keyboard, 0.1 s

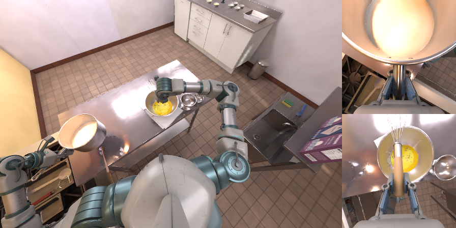R -63 588 425, -16 93 34, 91 0 42, 21. L -555 655 117, 20 91 38, 90 -1 -43, 0. Base. Head -15 61. Camera 1820, 0 88 48, 100 0 0

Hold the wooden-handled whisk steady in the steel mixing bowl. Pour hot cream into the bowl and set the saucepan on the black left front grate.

R> x21
